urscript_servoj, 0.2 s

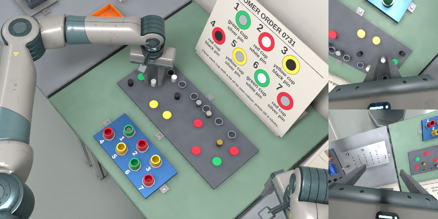R joints 103 5 -83 69 -81 102 -115, 662 38 216, 0 0 -100, 0 100 0, 128. L joints 92 80 -95 95 90 -87 79, 517 597 28, 0 0 -100, -89 45 0, 32. Torso joints 619. Camera 323 -109 1267, 14 43 -89, 96 -30 1
servoj([1.7893, 0.0948, -1.4516, 1.1975, -1.4176, 1.7770, -2.0095]) # right
rq_move(0) # right
servoj([1.6018, 1.3879, -1.6511, 1.6637, 1.5695, -1.5169, 1.3746]) # left
rq_move(192) # left
set_torso([0.619])

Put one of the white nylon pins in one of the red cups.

servoj([1.6002, 1.3856, -1.6515, 1.6580, 1.5721, -1.5167, 1.3710]) # left
rq_move(235) # left
